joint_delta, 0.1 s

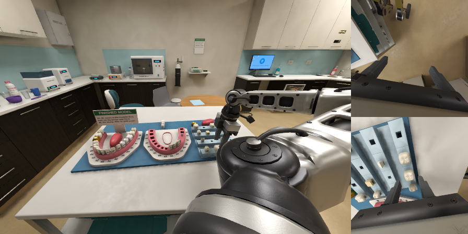R joints 73 136 -85 117 -75 74 121, 140 -538 939, 11 9 -99, -62 79 0, 45. L joints -14 139 39 86 138 -105 26, 377 298 1240, 0 0 -100, 0 100 0, 110. Torso joints 386. Base. Head -58 28. Camera 88 -77 1287, 47 -75 -47, -85 -53 0

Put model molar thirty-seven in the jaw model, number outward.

R500499496500498497500500 B500500500 E500500
